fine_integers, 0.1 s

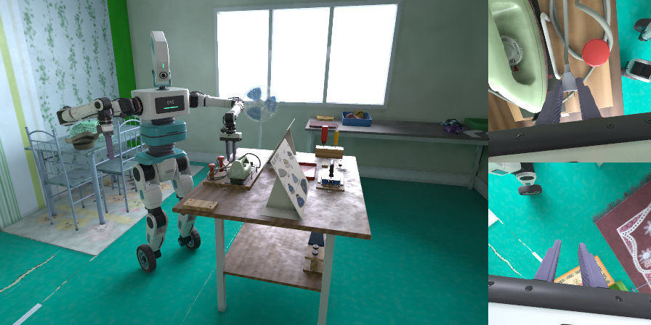R 294 -457 217, 1 1 -100, 96 -29 0, 34. L 479 196 91, 5 -3 -100, -90 -44 -3, 26. Base. Camera 1816 -1026 679, -67 67 -32, 71 71 0
29391,-45733,21748,-25211,-18712,-148,3360,47931,19629,9060,-26570,16664,-890,2619,0,0,0

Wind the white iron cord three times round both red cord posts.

29366,-45668,21804,-25221,-18721,-139,3360,47881,20157,8884,-26461,16585,-570,1663,-2,-1,-2
